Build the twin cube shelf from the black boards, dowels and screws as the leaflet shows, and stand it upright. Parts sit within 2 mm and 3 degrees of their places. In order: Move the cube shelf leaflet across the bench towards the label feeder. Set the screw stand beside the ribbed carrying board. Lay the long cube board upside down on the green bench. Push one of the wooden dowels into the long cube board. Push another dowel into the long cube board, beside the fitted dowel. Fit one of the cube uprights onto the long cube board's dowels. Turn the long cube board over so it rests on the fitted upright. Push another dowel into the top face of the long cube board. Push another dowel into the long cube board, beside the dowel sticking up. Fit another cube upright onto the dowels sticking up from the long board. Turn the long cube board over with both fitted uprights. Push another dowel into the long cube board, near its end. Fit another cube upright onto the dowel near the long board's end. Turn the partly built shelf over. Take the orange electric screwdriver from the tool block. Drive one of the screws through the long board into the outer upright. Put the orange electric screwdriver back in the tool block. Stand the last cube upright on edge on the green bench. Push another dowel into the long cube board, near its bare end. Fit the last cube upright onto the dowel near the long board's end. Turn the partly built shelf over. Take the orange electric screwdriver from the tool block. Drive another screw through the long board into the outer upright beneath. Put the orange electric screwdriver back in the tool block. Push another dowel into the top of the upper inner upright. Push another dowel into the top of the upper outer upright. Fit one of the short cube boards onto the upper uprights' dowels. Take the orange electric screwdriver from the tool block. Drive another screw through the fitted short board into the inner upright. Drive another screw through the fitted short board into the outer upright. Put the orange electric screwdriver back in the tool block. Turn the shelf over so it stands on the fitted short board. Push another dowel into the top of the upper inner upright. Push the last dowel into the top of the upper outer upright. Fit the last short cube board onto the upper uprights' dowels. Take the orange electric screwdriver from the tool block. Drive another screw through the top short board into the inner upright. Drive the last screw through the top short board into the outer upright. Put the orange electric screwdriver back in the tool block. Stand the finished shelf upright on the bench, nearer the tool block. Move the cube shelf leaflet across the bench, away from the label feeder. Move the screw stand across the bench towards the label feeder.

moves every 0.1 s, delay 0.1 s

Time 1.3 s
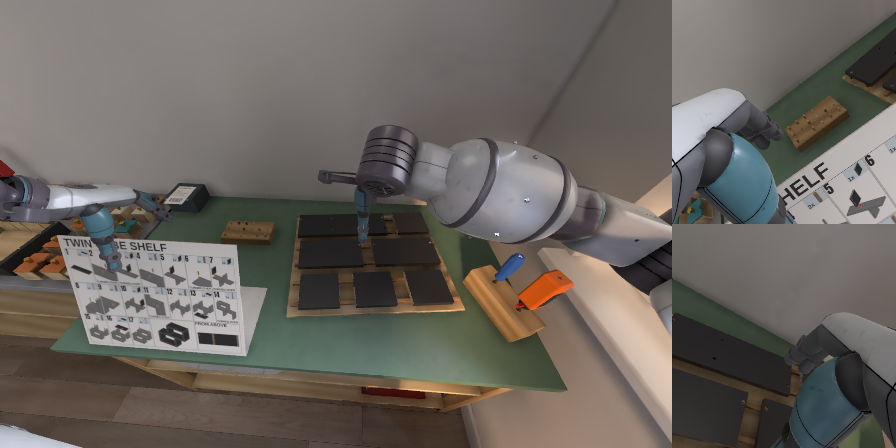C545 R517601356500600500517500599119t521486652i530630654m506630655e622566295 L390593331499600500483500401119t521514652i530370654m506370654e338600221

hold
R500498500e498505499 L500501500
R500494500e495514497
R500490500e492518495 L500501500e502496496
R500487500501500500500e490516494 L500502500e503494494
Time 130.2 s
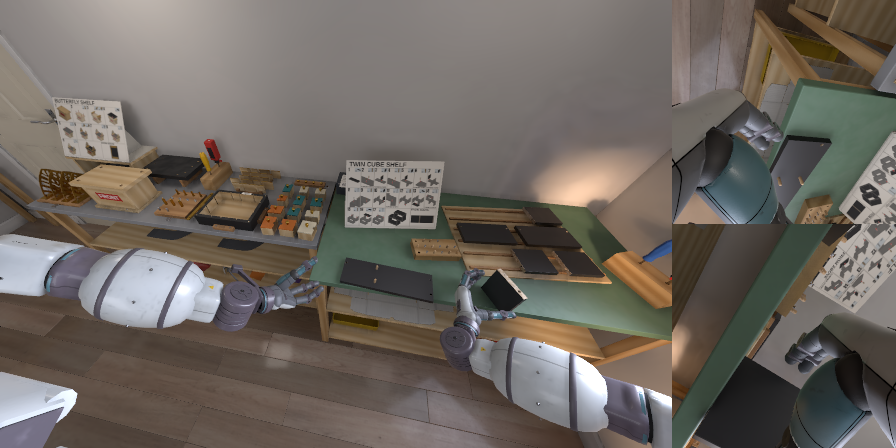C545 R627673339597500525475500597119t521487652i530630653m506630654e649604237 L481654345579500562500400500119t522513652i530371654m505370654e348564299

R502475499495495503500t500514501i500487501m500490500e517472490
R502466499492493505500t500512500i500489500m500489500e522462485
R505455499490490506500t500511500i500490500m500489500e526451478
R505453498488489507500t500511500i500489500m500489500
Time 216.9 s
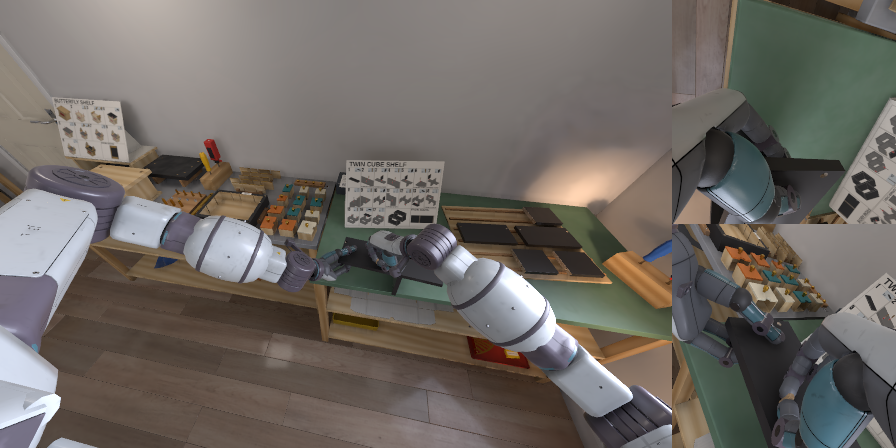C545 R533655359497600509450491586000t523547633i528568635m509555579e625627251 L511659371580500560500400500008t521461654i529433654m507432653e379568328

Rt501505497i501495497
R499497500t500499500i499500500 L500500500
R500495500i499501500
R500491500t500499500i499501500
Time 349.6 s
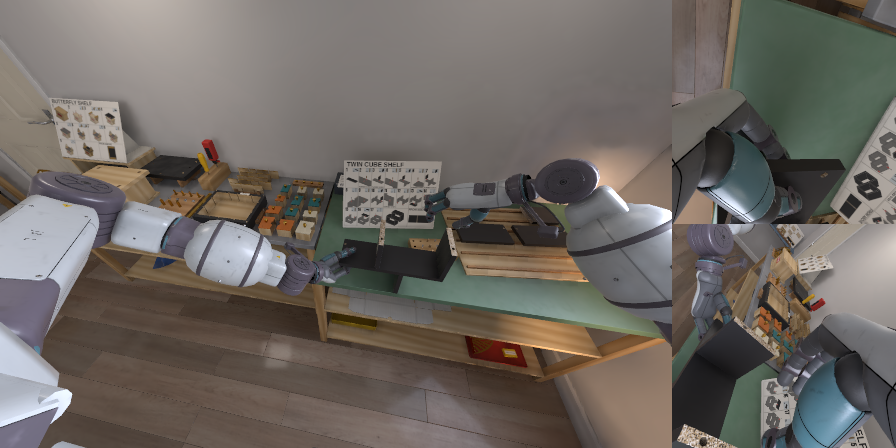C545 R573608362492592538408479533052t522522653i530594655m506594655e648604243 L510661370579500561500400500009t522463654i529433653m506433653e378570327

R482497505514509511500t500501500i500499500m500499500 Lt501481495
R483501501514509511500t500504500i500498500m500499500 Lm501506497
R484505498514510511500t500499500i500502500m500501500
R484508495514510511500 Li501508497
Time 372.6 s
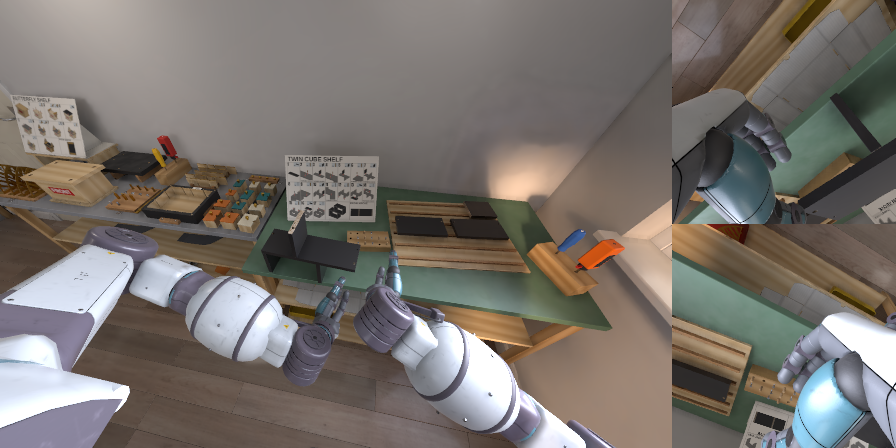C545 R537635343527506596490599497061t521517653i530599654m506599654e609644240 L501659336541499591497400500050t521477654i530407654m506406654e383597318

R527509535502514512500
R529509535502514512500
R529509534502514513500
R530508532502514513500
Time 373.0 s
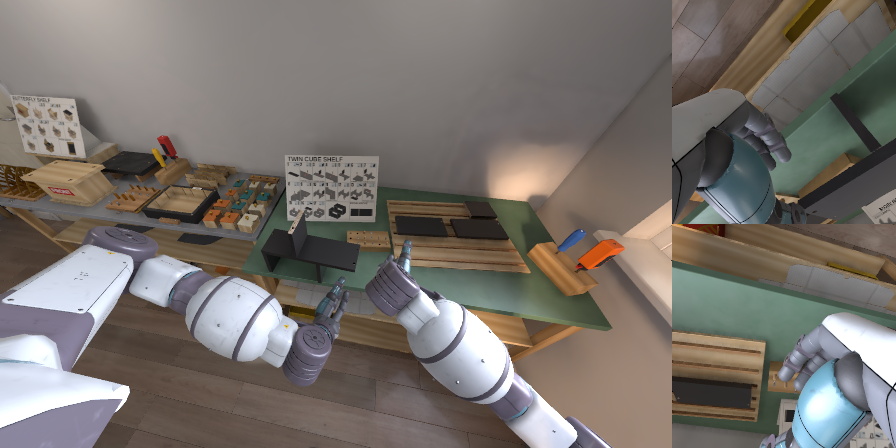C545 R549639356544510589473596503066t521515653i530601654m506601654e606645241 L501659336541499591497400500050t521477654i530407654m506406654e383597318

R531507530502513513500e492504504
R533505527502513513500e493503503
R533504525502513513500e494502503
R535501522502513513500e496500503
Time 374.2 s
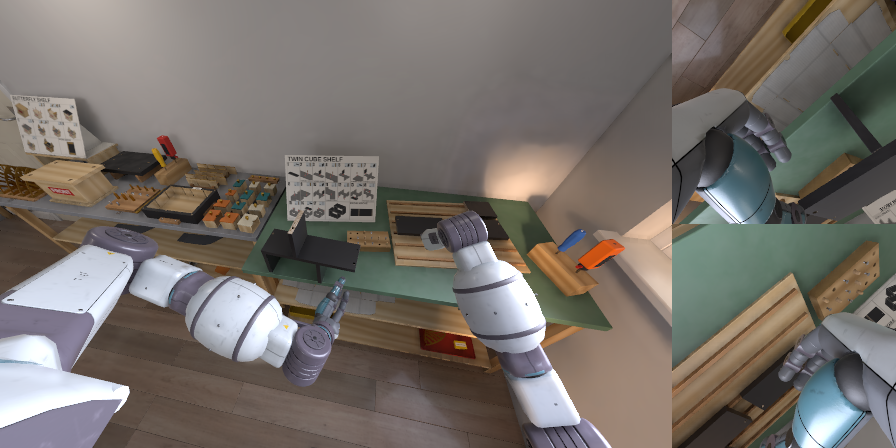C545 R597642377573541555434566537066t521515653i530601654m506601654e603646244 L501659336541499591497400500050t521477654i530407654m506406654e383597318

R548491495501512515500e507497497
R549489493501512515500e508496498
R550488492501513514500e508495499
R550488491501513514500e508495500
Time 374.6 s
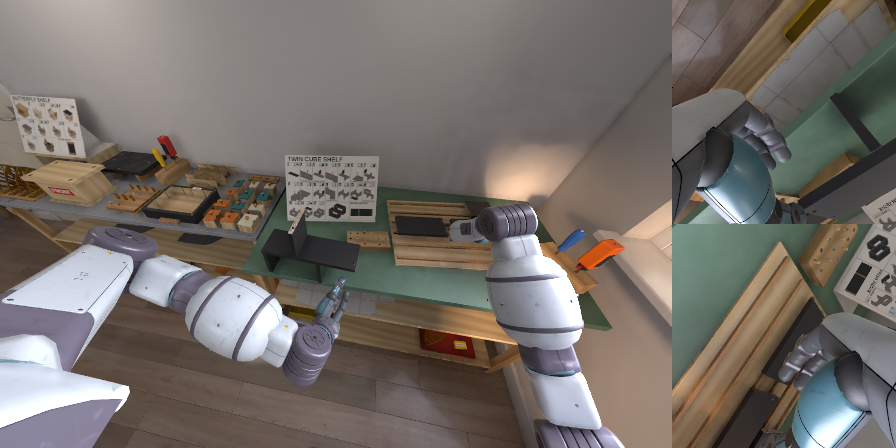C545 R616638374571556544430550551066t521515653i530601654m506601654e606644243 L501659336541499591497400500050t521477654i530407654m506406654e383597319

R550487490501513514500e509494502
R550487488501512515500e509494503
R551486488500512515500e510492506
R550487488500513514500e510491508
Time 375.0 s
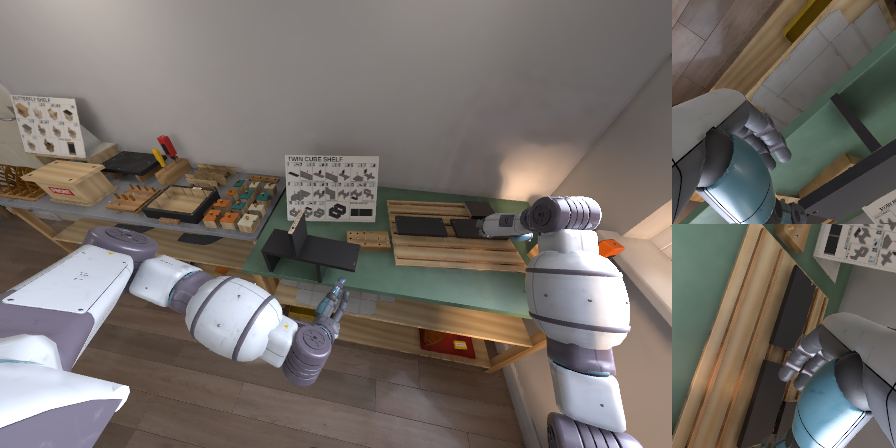C545 R637633369564570533431534563066t521515653i530601654m506601654e609642244 L501659336541499591497400500050t521477654i530407654m506406654e383597318

R550487490500513514500e511489510
R549488490500513514500e512488512
R549486491500513514500e513485513
R548488491499513514500e514484515
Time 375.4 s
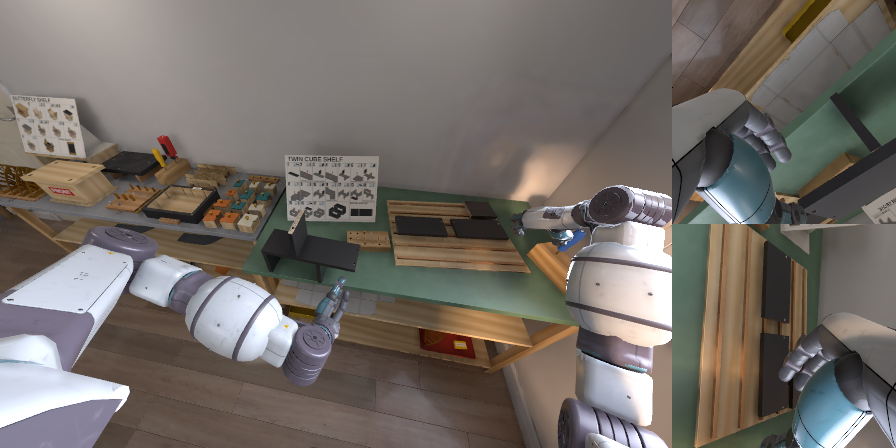C545 R657629364553582522437520575066t521515653i530601654m506601654e614638248 L501658336541499591497400500050t521477654i530407654m506406654e383597318

R547487492499513514500e514481516
R546490493499513514500e515481517
R546488495499513514500e516478517
R545490497499513514500e517476518
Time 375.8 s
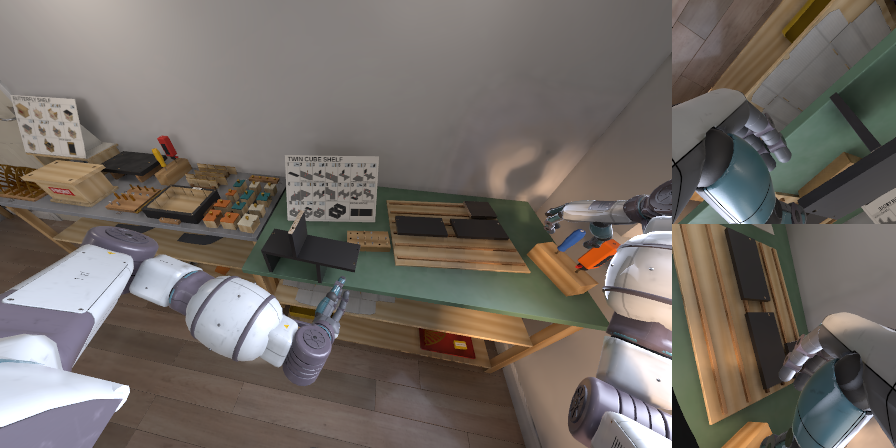C545 R678624360535593512451508587066t521515653i530601654m506601654e622628256 L501659336541499591497400500050t521477654i530407654m506406654e383597318

R544489498499513513500e517474518
R543491498498513513500
R542492500498514513500
R542492501499514512500
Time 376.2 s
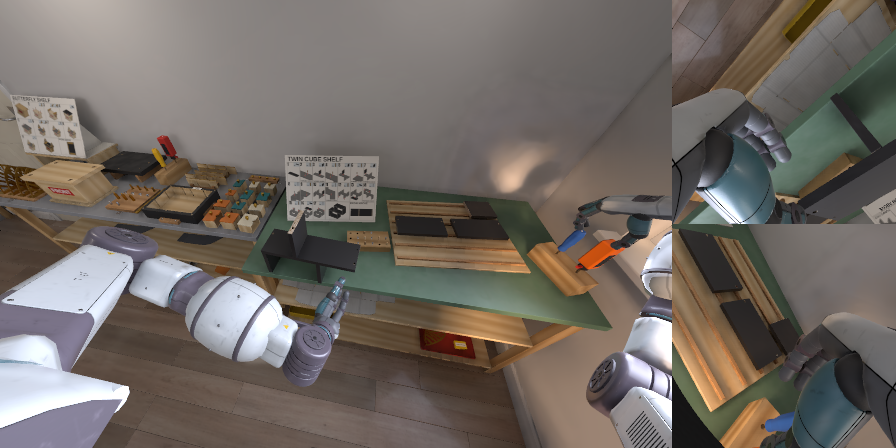C545 R693621359519598505464502593066t521515653i530601654m506601654e627619262 L501659336541499591497400500050t521477654i530407654m506406654e383597318

R540494501499513512500
R534500501499511510500
R526505501499509507500
R515511501500505503500
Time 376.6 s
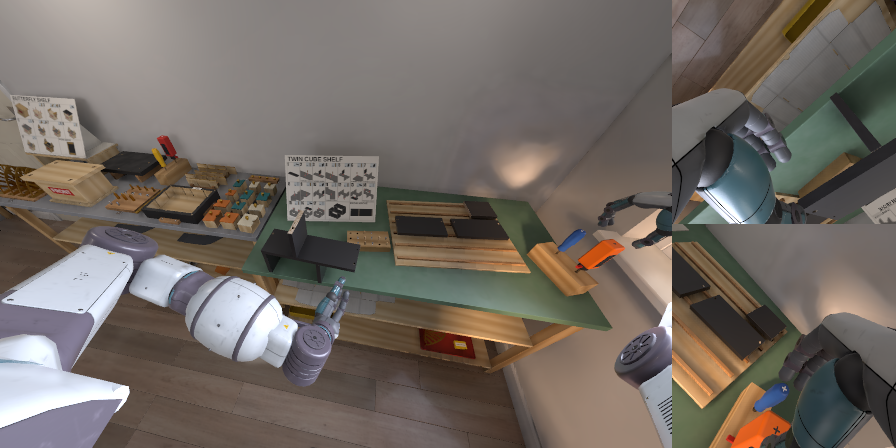C545 R708620360501600501482499598066t521515653i530601654m506601654e635604268 L501659336541499591497400500050t521477654i530407654m506406654e383597318

R508511501500503501500
R502509500
R501505500
R500502500
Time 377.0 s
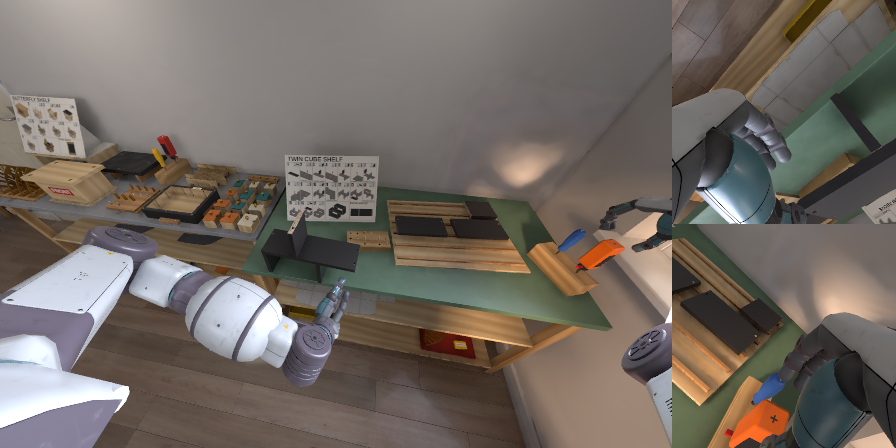C545 R710623360500600501485499599066t521515653i530601654m506601654e636603268 L501658336541499591497400500050t521477654i530407654m506406654e383597318

hold
hold
R500503500
R501507499501499500500
R501514499
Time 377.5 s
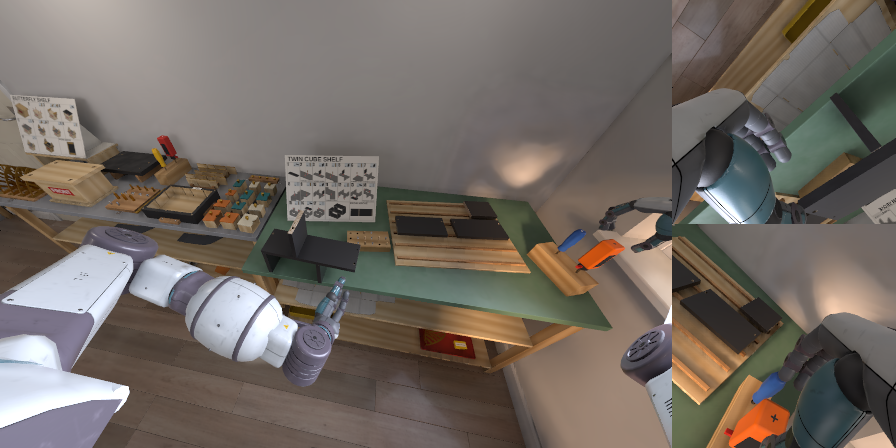C545 R710624360500600501485499599066t521515653i530601654m506601654e636604268 L501658336541499591497400500050t521477654i530407654m506406654e383597318

R501519499500499500500
R500523500500499500500
R500524500
R500523500
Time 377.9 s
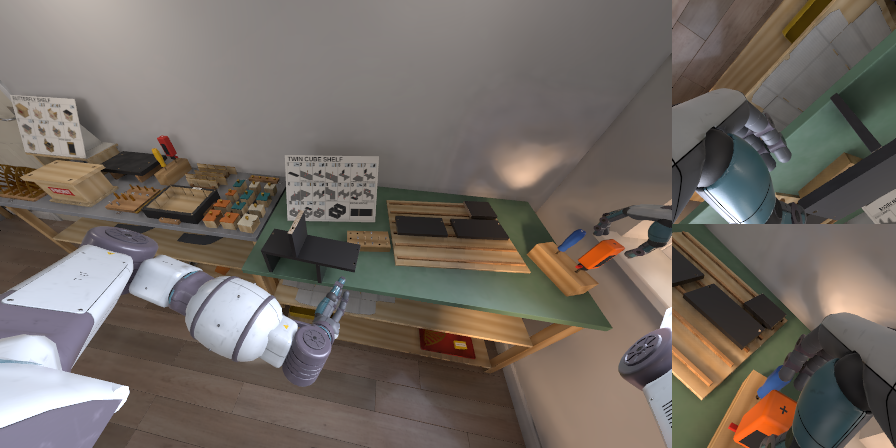C545 R711631360500600502483498599066t521515653i530601654m506601654e635606267 L501658336541499591497400500050t521477654i530407654m506406654e383597318

R500518499
R501510500
R500505500
hold
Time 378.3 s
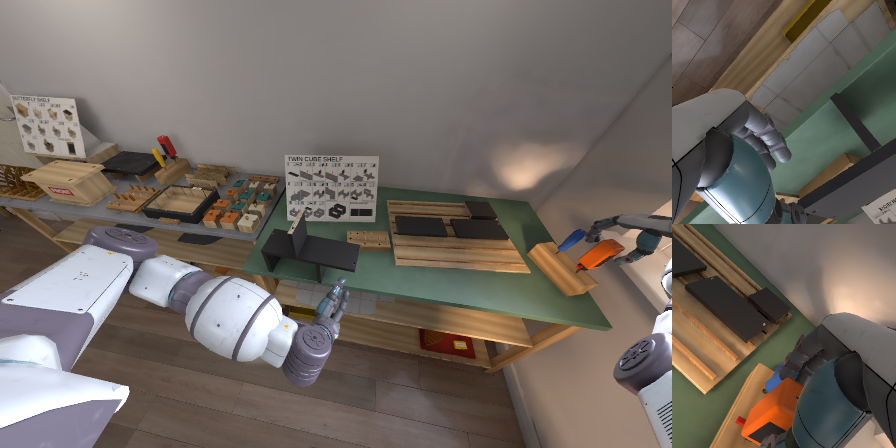C545 R711638360500600502483498599066t521515653i530601654m506601654e634608266 L501658336541499591497400500050t521477654i530407654m506406654e383597318

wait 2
Rt501503500i500498500m500499500
Rt501507500i500495500m500495500
hold
Ri500495500m500495500
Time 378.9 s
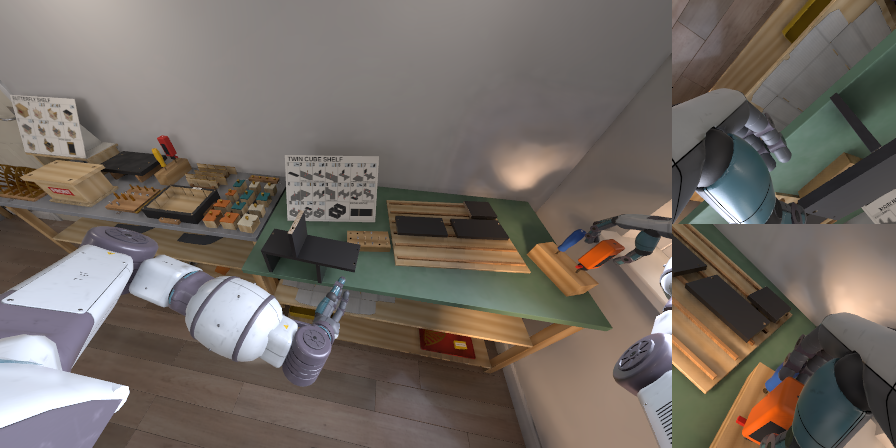C545 R711639360500600502483498599062t521517653i530599654m506599654e634608266 L501658336541499591497400500050t521477654i530407654m506406654e383597318

Rt500503500i500496500m500495500
Rt499503500i500496500m500495500
Ri500496500m500495500
Rt500503500i500496500m500495500
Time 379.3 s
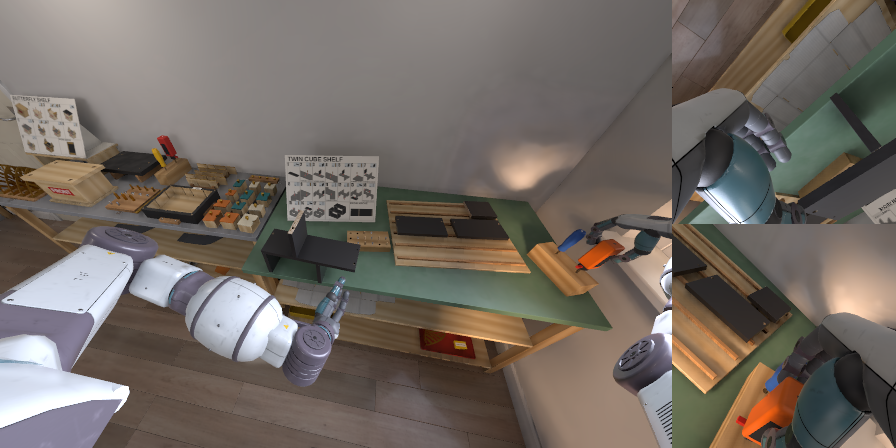C545 R711639360500600502483498599049t521523653i530593654m506592654e634608266 L501658336541499591497400500050t521477654i530407654m506406654e383597318

Rt500503500m500496500
Rt500503500i500497500m500496500
Rt500504500i500497500m500496500
Ri500497500m500496500
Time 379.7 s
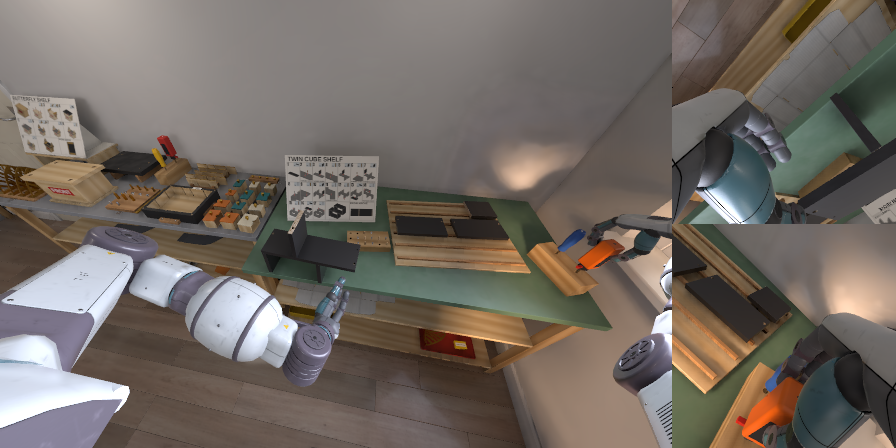C545 R711639360500600502483498599042t521526653i530589654m506587654e634608266 L501658336541499591497400500050t521477654i530407654m506406654e383597318

Rt500499500i500497500m500501500
Ri500497501m500501500
Rt500501500i500502501m500499500
Rt501517497i500493498m500494498
Rt503532492i499483495m500489497
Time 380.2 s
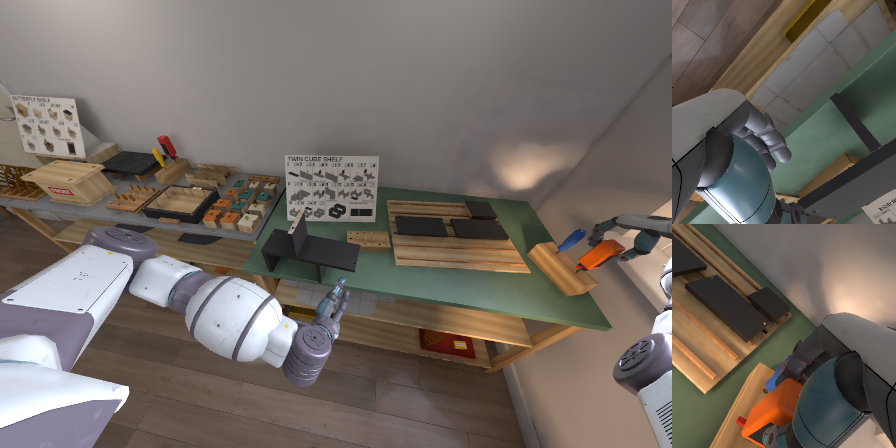C545 R711639360500600502483498599041t521526653i530587655m506586655e634608266 L501658336541499591497400500050t521477654i530407654m506406654e383597318

Rt504541486i499474492m500485495
hold
Rt504540486i500474491m501484494
hold
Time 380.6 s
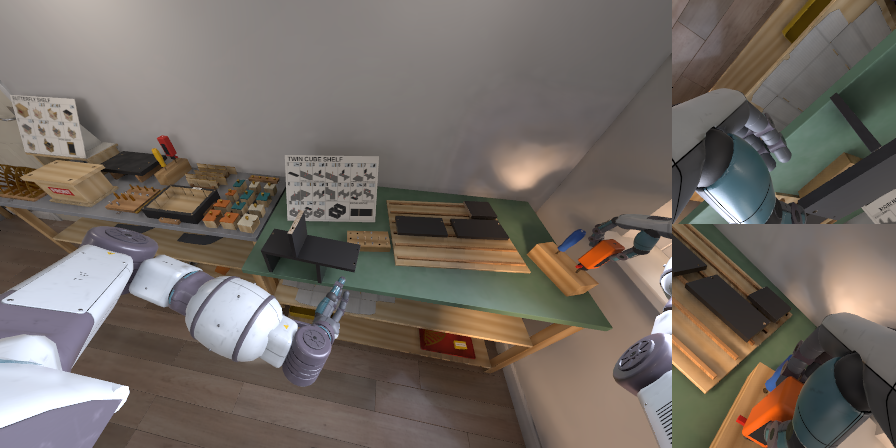C545 R711639360500600502483498599036t522530653i529586654m505585654e634608266 L501658336541499591497400500050t521477654i530407654m506406654e383597318

hold
hold
R500497500
R500494500
R500487500e500496504
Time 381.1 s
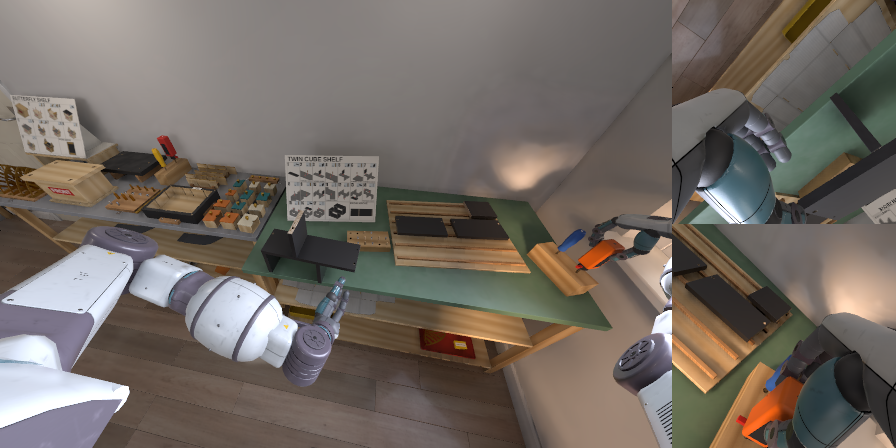C545 R711638359500600502483498599036t522529653i530585654m506585654e634608266 L501658336541499591497400500050t521477654i530407654m506406654e383597318

R500480500e500494505
R500475500
R500473500
R500471500
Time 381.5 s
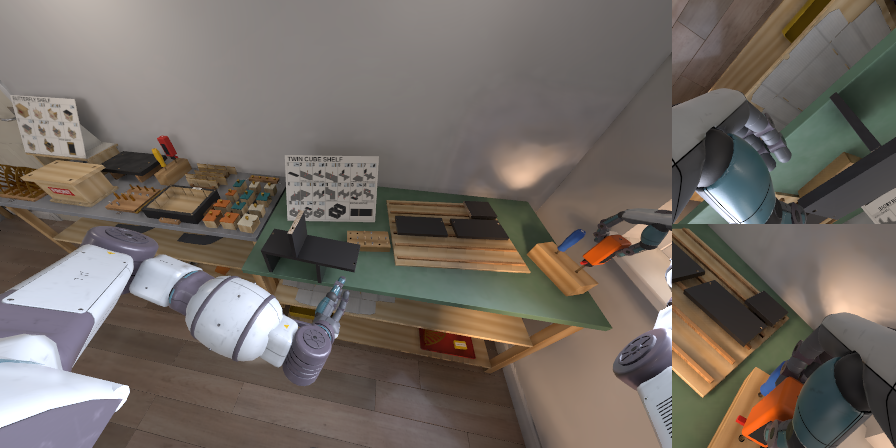C545 R711632360500600502483498599036t522529653i530585654m506585654e634606267 L501659336541499591497400500050t521477654i530407654m506406654e383597318

R500470500
R500471500
R500472500
R499478500
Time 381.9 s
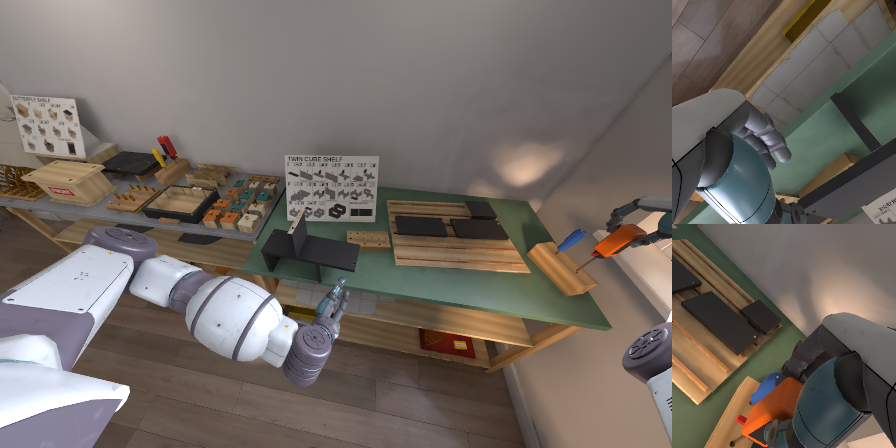C545 R711621360500600502483498599036t522529653i530585654m506585654e636602268 L501659336541499591497400500050t521477654i530407654m506406654e383597318

R500483500
hold
hold
hold
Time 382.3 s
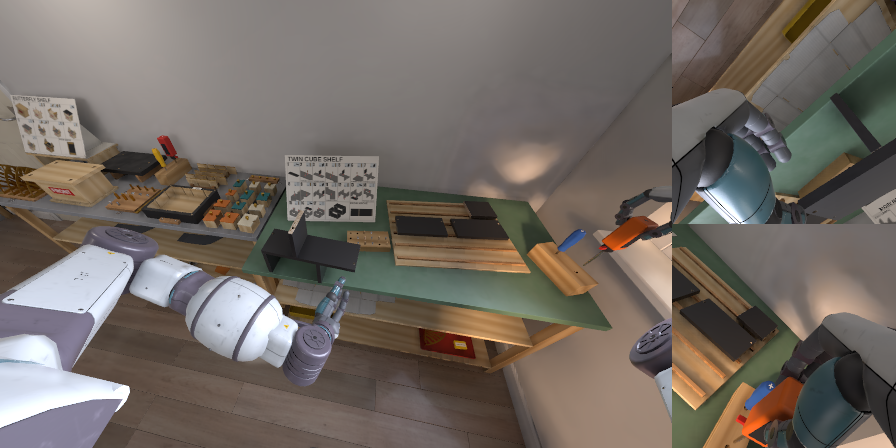C545 R711614360500600502483498599036t522529653i530585654m506585654e638599269 L501659336541499591497400500050t521477654i530407654m506406654e383597318

hold
R499498500
hold
B500501500
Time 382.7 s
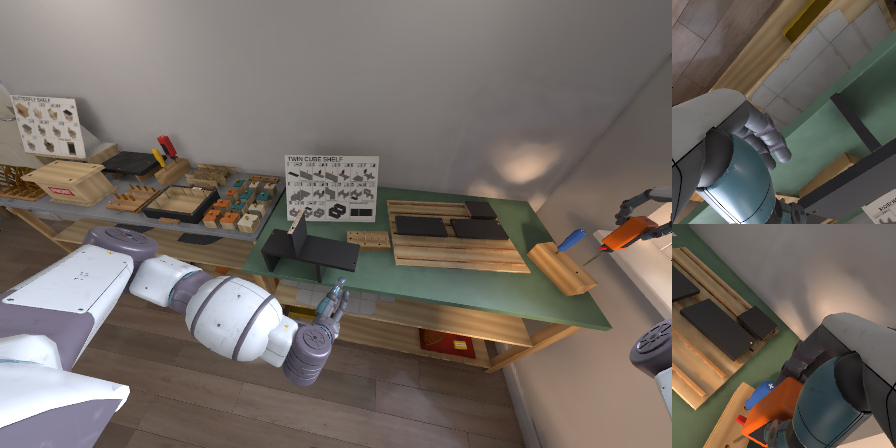C545 R711614360500600502483498599036t522529653i530585654m506585654e637599269 L501659336541499591497400500050t521477654i530407654m506406654e383597318

Rt503540486i500475492 B500504500
B500509500
B500514500
B500518500
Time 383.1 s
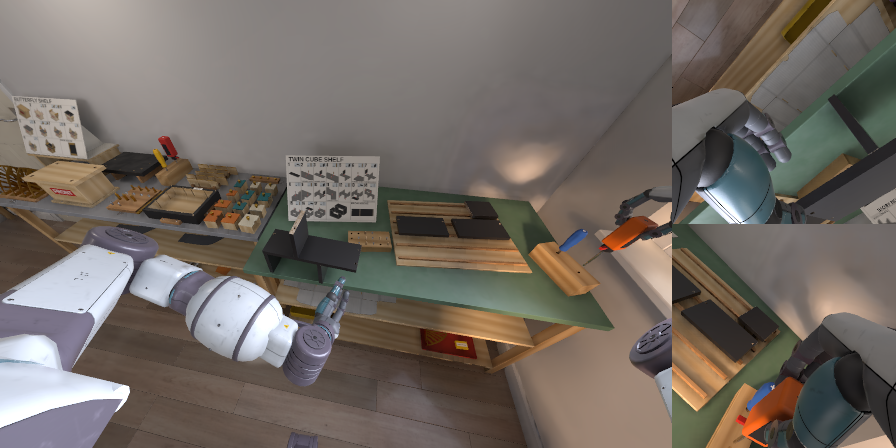C545 R710615360500600502483498599036t521529653i531585654m506585654e637599270 L501659336541499591498400500050t521477654i530407654m506406654e382597319

B501522500
B501526499
B501529499
B500532499
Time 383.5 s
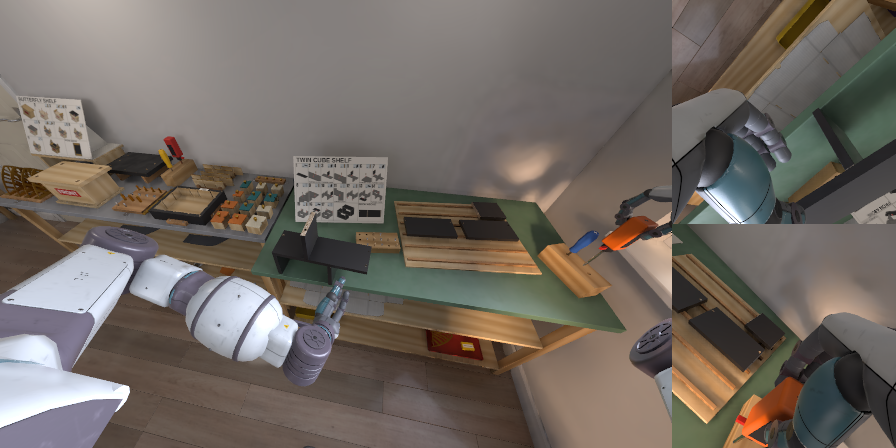C545 R711614360500600502483498599036t521529653i531585654m506585654e639599269 L501659336541499591497400500050t521477654i530407654m506406654e384597318

B500535500
B500537499
B501538499
B501539499
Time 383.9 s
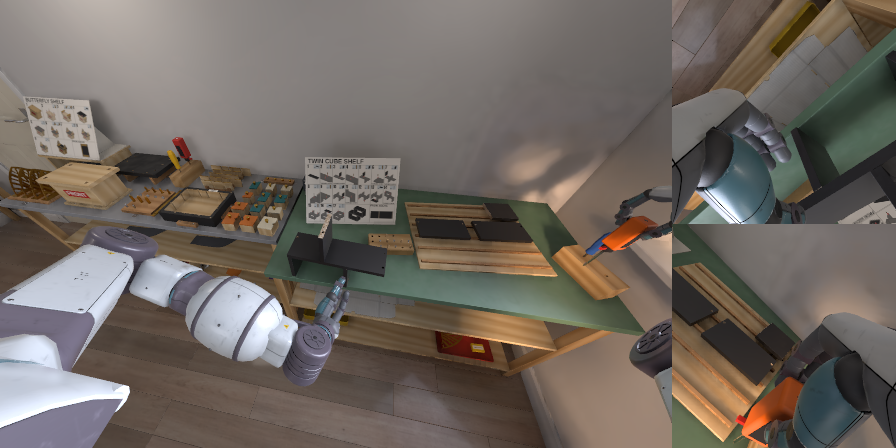C545 R711614360500600502483498599036t521529653i531585654m506585654e639599269 L501659336541499591497400500050t521477654i530407654m506406654e385597318

B501540500
B501540500
B501539499
B501538499
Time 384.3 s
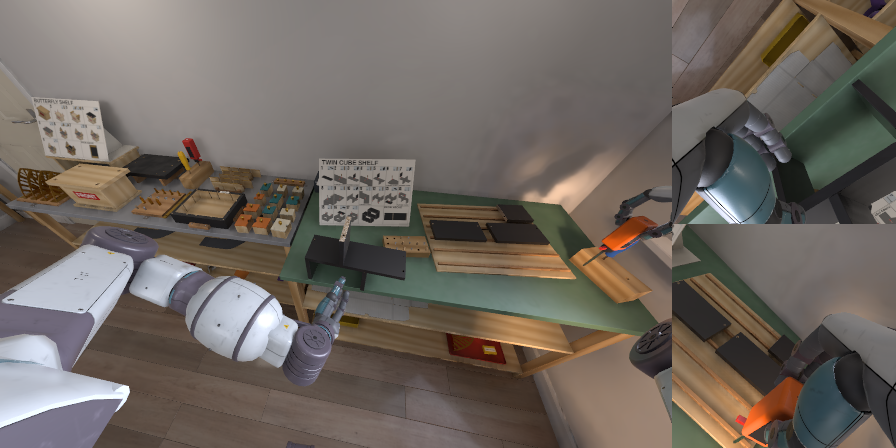C545 R711614360500600502483498599036t521529653i531585654m506585654e639599269 L501659336541499591497400500050t521477654i530407654m506406654e385597318

B500536499
B500534500
B500531500
B501528499
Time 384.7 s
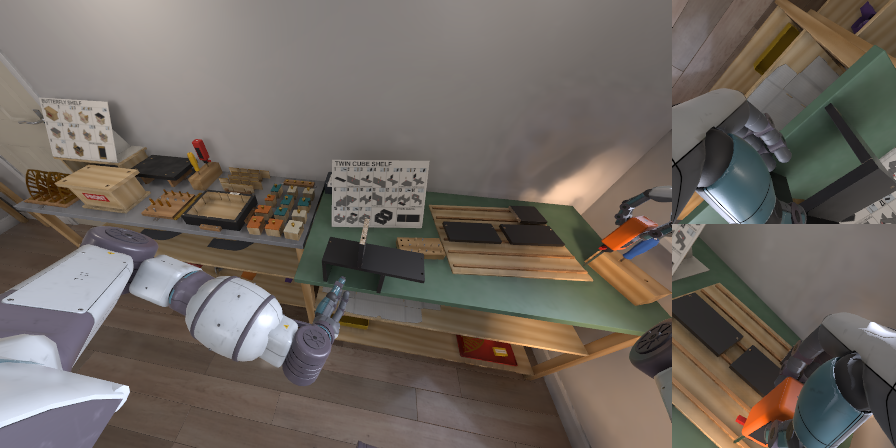C545 R711614360500600502483498599036t521529653i531585654m506585654e639599269 L501659336541499591497400500050t521477654i530407654m506406654e385597318

B501524499
B501521500
B500516500
B500512500
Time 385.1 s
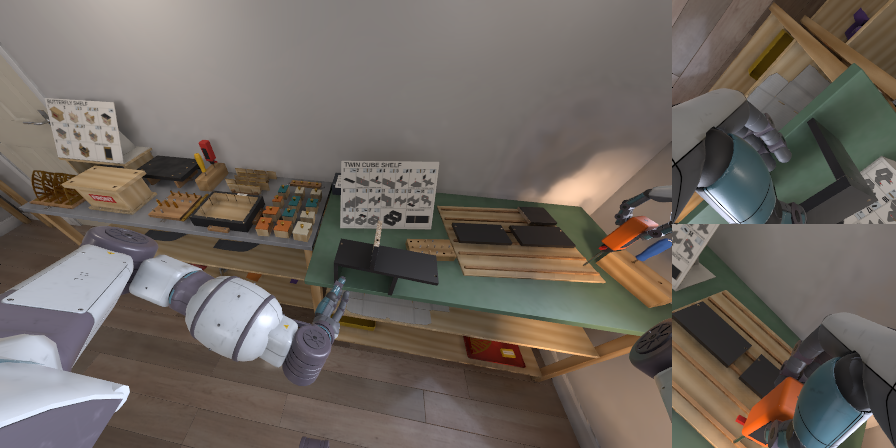C545 R711614360500600502483498599036t521529653i531585654m506585654e638599269 L501659336541499591497400500050t521477654i530407654m506406654e383597318

B500507500
hold
hold
hold
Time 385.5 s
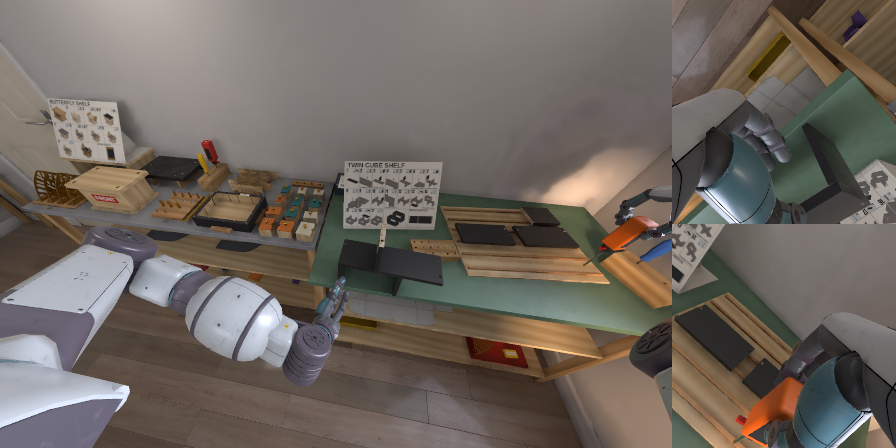C545 R711614360500600502483498599036t521529653i531585654m506585654e638599269 L501659336541499591497400500050t521477654i530407654m506406654e383597318

hold
hold
hold
hold
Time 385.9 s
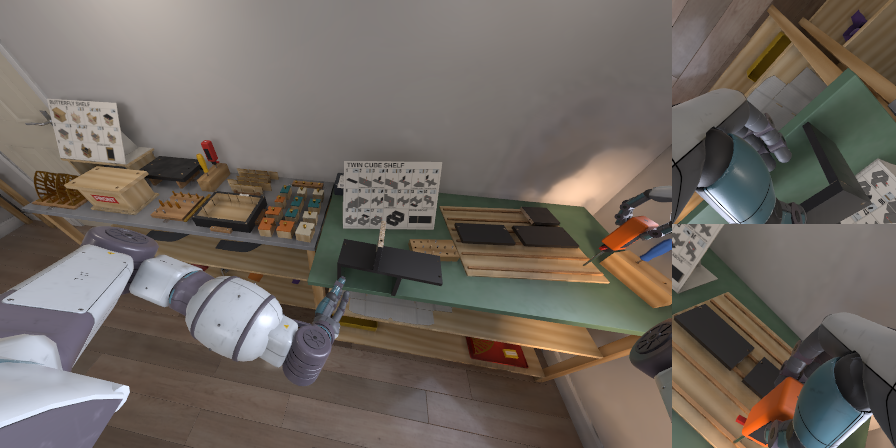C545 R711614360500600502483498599036t521529653i531585654m506585654e637599269 L501659336541499591497400500050t521477654i530407654m506406654e383597318

hold
hold
hold
Re509498488
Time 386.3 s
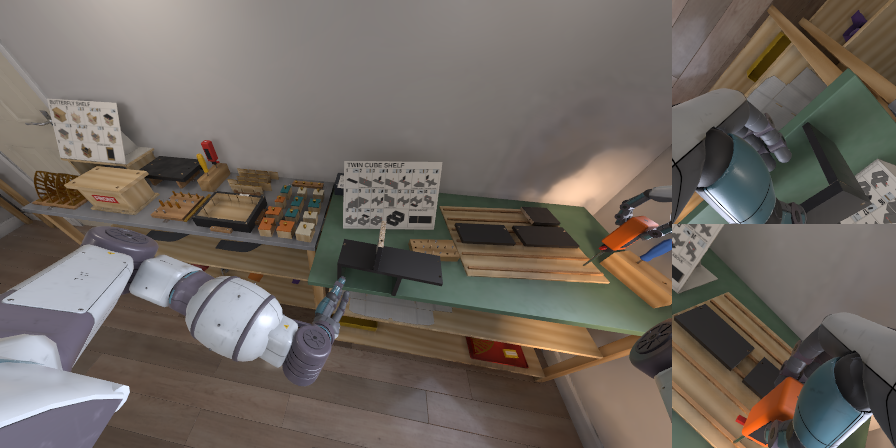C545 R711614360500600502483498599036t521529653i531585654m506585654e637599269 L501659336541499591497400500050t521477654i530407654m506406654e383597318

Re516496477
Re520493472
Re519491474
Re518489474
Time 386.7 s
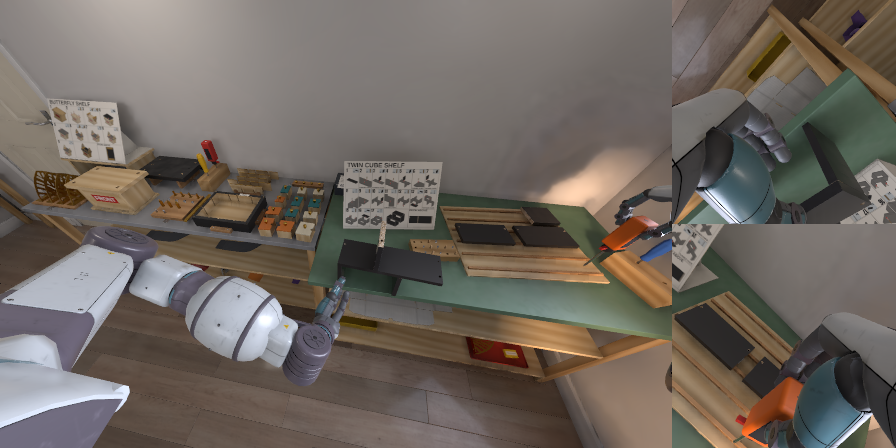C545 R711614360501600501483499599036t521529653i531585654m506585654e642598262 L501659336541499591497400500050t521477654i530407654m506406654e383597318

Re518488475
R500498500e518485476
Re517484478
Re516482479
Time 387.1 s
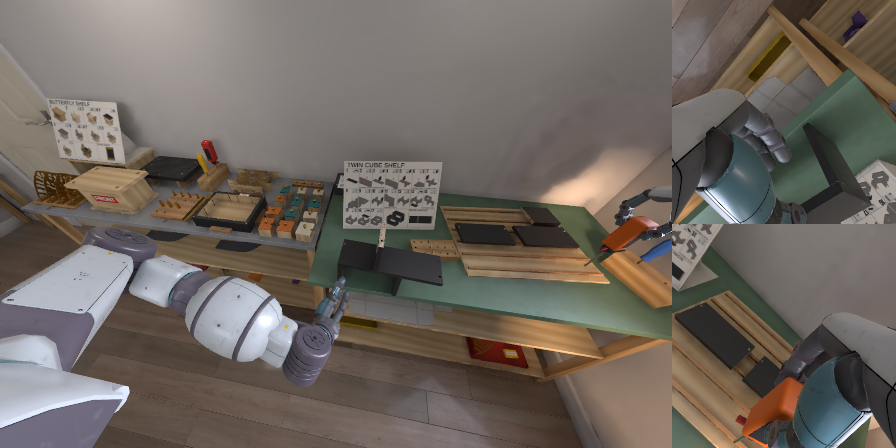C545 R711614360501600501483499599036t521529653i531585654m506585654e652591250 L501658336541499591497400500050t521477654i530407654m506406654e383597318

Re515481480
Re514480481
Re513478483
Re512478485
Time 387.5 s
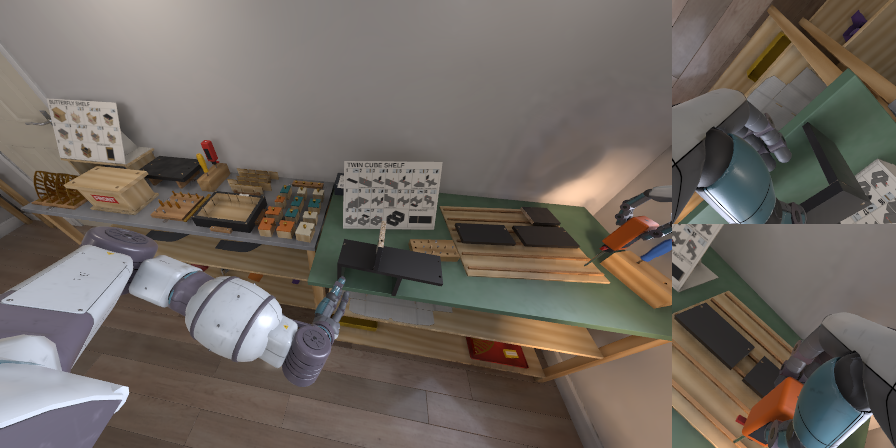C545 R710614359501600501483499599036t521529653i531585654m506585654e656585245 L501658336541499591497400500050t521477654i530407654m506406654e383597318

Re511477486
Re509478488
Re508478490
Re507478491
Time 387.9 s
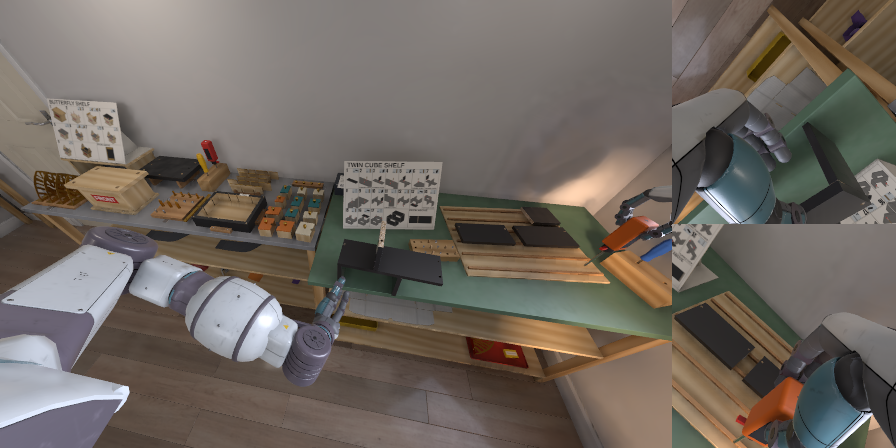C545 R710614360500600501483499599036t521529653i531585654m506585654e660576240 L501658336541499591497400500050t521477654i530407654m506406654e383597318

Re506482493
R501498499
Rt504541485
hold
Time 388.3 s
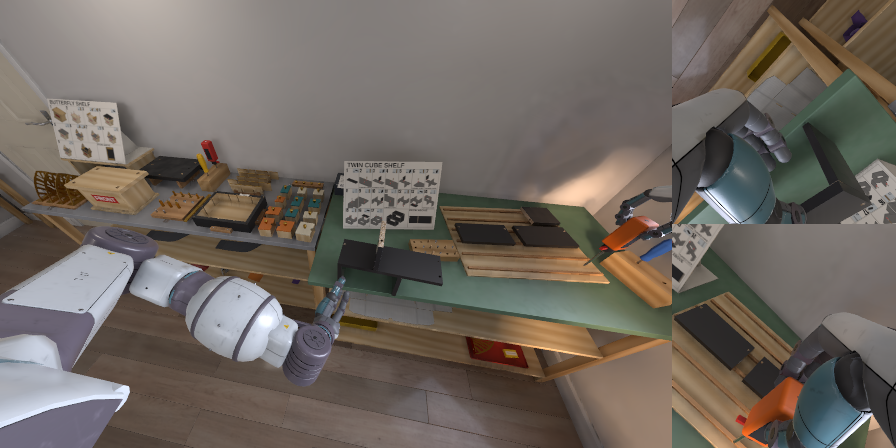C545 R711614360500600502483498599036t521529653i531585654m506585654e663569237 L501659336541499591497400500050t521477654i530407654m506406654e383597318

hold
R494499501 L501500504
R487499503 L502500510500501500500
R476499505 L505499519500502501500
R467500507 L507499526500503501500
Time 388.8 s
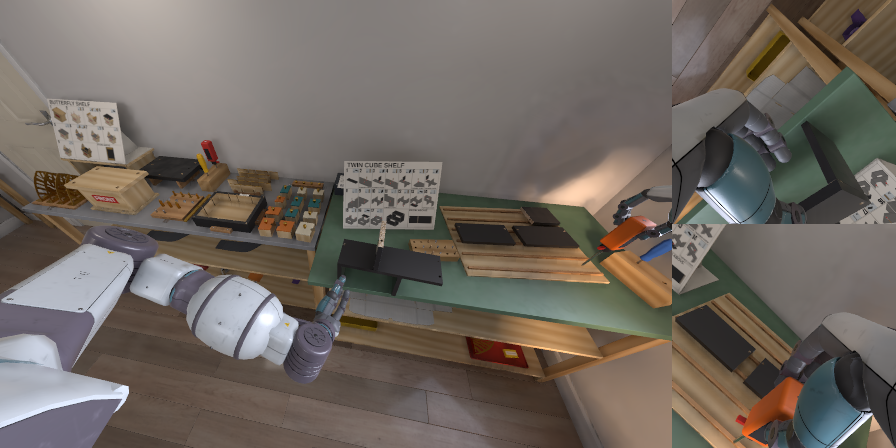C545 R707614360500600502483498599036t521529653i531585654m506585654e663570235 L502659339542499591498400500050t521477654i530407654m506406654e383595319

R457500510 L511499531500503501500
R452501512e502498491 L512500534e509487512
R449501512 L514500533500501501500
R449501511 L514499531
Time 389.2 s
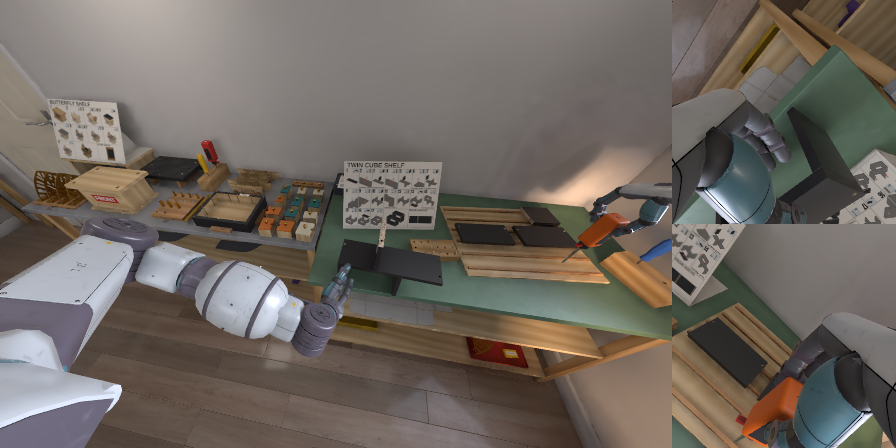C545 R690615365500600502483498599036t521529653i531585654m506585654e664569231 L506658352544499590499400499050t521477654i530407654m506406654e386591324

R448502511 L513500526
R449500512 L511499523
R449499512 L508499516
R448501512 L506500510
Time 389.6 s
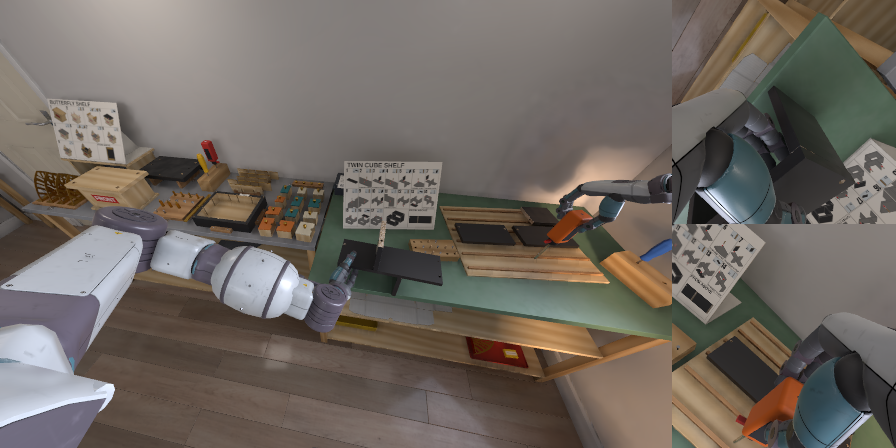C545 R669616370500600502483498599036t521529653i531585654m506585654e663571232 L512658362545499590499400499050t521477654i530407654m506406654e390589327

R448501512e497505509 L503500506
R448501512e497505512
R449500512
R449501511500499501500
